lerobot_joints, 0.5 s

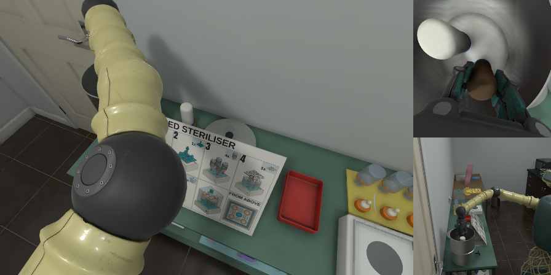R joints 108 5 73 64 -67 -85 -166, 871 137 236, -1 0 -100, 66 -75 0, 46. Torso joints 583. Camera 537 -348 715, 49 28 -83, 49 -87 0
{"j1.pos": 107.7, "j2.pos": 5.4, "j3.pos": 73.1, "j4.pos": 64.2, "j5.pos": -67.4, "j6.pos": -85.0, "j7.pos": -166.2, "grip.pos": 41, "t1.pos": 582.7}

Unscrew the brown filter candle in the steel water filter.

{"j1.pos": 107.8, "j2.pos": 5.2, "j3.pos": 73.2, "j4.pos": 63.9, "j5.pos": -67.2, "j6.pos": -85.3, "j7.pos": -166.4, "grip.pos": 56, "t1.pos": 582.9}
